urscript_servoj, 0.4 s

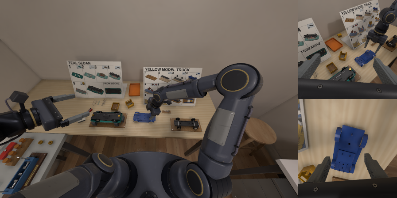R joints -11 41 17 109 -30 34 121, 420 7 875, 5 27 -96, -95 -28 -13, 69. L joints 51 -27 -7 123 50 82 60, 291 305 1144, 71 -55 -44, -66 -74 -13, 110. Torso joints 489. Base. Camera 47 3 1497, 63 2 -78, 3 -100 0
servoj([-0.1869, 0.7128, 0.3011, 1.8951, -0.5182, 0.5983, 2.1128]) # right
rq_move(94) # right
servoj([0.8986, -0.4711, -0.1240, 2.1459, 0.8733, 1.4287, 1.0465]) # left
rq_move(0) # left
set_torso([0.489])
set_base([0.000, 0.000, 0.0000])

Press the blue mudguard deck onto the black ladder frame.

servoj([-0.2328, 0.8077, 0.2648, 1.8205, -0.3836, 0.5569, 2.3353]) # right
rq_move(95) # right
servoj([0.8984, -0.4713, -0.1239, 2.1447, 0.8732, 1.4300, 1.0475]) # left
set_base([0.000, 0.000, -0.0001])
